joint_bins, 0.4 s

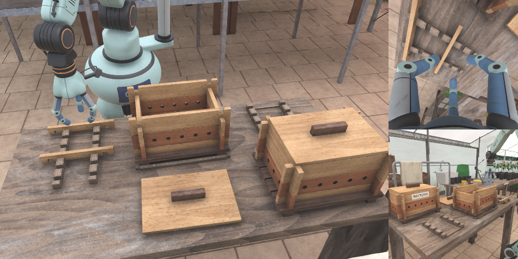R joints 36 17 112 7 45 -24, 343 -257 190, 0 1 -100, 96 -30 -1, 60, tips 0 -38 147, 33 19 147, -33 19 146. Torso joints 272. Base. Camera 1187 -293 775, -68 35 -64, 46 89 -1

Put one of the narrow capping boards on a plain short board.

143 160 130 138 93 102 108 128 128 128 128 128 128 128 128 128 128 128 128 128
